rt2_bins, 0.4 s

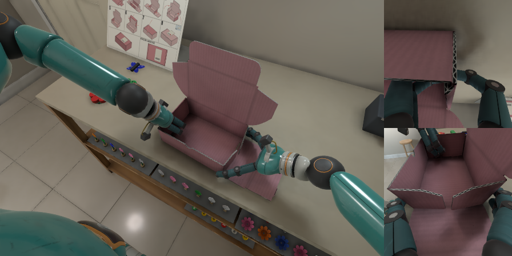R 511 -104 788, 9 87 -48, 99 -11 0, 126, tips 0 -88 138, 12 87 139, -12 86 139. L 517 114 781, 43 -9 -90, 14 99 -3, 11, tips 0 16 128, 12 -13 130, -12 -11 131. Base. Camera 206 -155 1320, 49 31 -81, 48 -87 -4

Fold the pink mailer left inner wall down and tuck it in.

0 128 128 128 128 128 128 0 128 128 128 128 128 128 128 128 128 128 128 126 136 127 128 254 128 128 128 128 128 128 128 128 128 128 128 128
